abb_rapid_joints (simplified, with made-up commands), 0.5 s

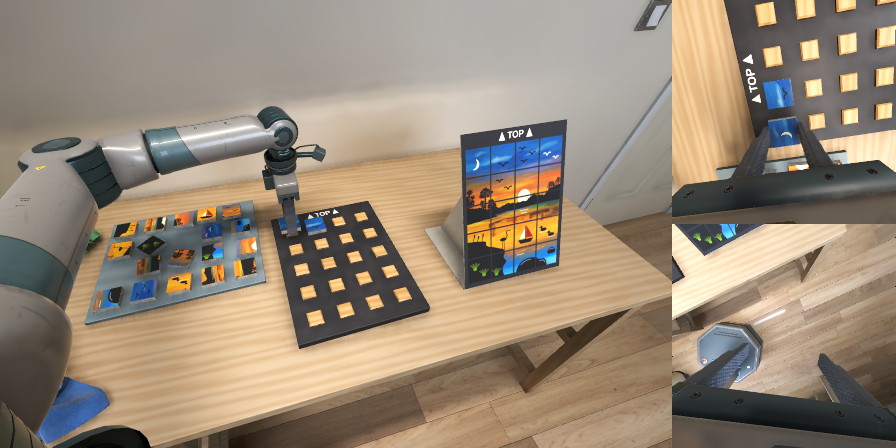R joints 3 112 5 127 -67 83 -144, 386 -462 274, 0 0 -100, 0 -100 0, 128. L joints 78 45 -84 90 82 -88 -12, 653 308 56, 0 0 -100, -84 -55 0, 50. Torso joints 633. Base. Head 17 44. Camera 133 23 612, 69 21 -70, 29 -96 0
T_ROB_R: MoveAbsJ [3.3,112.2,4.6,127.2,-67.5,82.8,-144.0], v10, fine, tool0;
T_ROB_R: g_MoveTo 128.0;
T_ROB_L: MoveAbsJ [78.2,45.4,-83.9,90.3,81.6,-87.6,-12.3], v10, fine, tool0;
T_ROB_L: g_MoveTo 49.5;
Set_torso [632.5];
Set_base [0.0,0.0,0.0];
Set_head [17.0,44.0];

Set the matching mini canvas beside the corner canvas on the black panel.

T_ROB_L: MoveAbsJ [76.6,44.7,-84.1,89.5,80.5,-86.1,-11.3], v40, fine, tool0;
T_ROB_L: g_MoveTo 43.5;
Set_base [-0.1,0.1,0.0];
